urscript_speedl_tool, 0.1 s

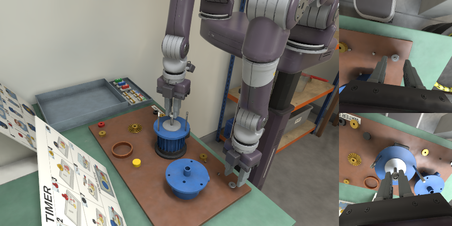R 25 461 670, 0 100 0, 89 0 -46, 18. L 217 572 499, 0 100 0, 56 0 -83, 40. Base. Camera 639, 2 57 82, 100 -3 0

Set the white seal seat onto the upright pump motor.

speedl(in_tool([-0.001, 0.005, 0.023, 0.00, 0.00, 0.00]), a=5) # right
rq_move(254) # right
speedl(in_tool([0.000, 0.000, 0.000, 0.00, 0.00, 0.00]), a=5) # left
rq_move(146) # left
set_base([0.000, 0.000, 0.00])
